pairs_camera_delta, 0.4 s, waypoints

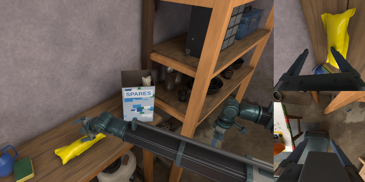R 401 265 899, 0 81 58, 72 -41 56, 80. L -278 194 855, -64 31 70, 43 90 0, 80. Camera 748, 0 -81 -58

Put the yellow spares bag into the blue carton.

R: position x=+0 y=+6 z=+5 rotation rx=+0.1 ry=+0.0 rz=+0.0 | L: position x=+0 y=+5 z=+4 rotation rx=+0.2 ry=-0.1 rz=+0.1 grip=+1
